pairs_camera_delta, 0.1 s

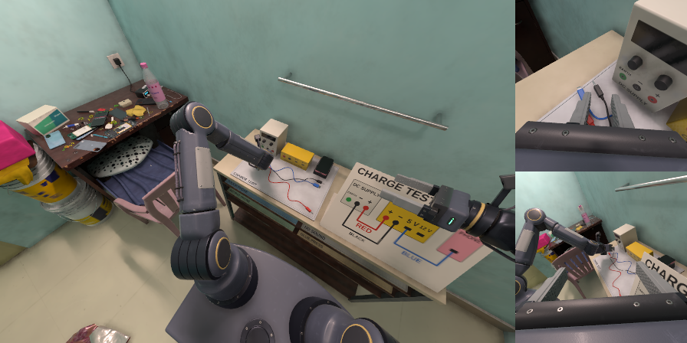R 341 37 428, -65 -40 65, 76 -27 59, 110. L -1 -96 911, -11 -21 97, 99 -11 9, 32. Base. Camera 1436, 0 -61 -79

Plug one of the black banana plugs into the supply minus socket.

R: position x=+0 y=+0 z=+0 rotation rx=+0.0 ry=+0.1 rz=+0.0 | L: position x=-10 y=-3 z=-7 rotation rx=+0.0 ry=+7.9 rz=+10.3 | base forward=+0 left=+0 turn_left=+0.0
